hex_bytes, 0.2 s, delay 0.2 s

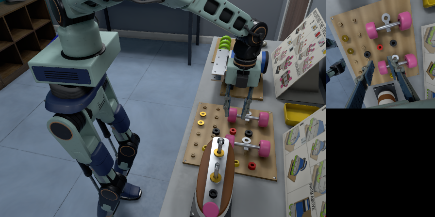R 221 560 664, 0 100 0, 96 0 -27, 41. Base. Camera 684, -3 63 78, 100 4 0

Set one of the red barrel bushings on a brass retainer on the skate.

8418078FE800800800B4D800800800
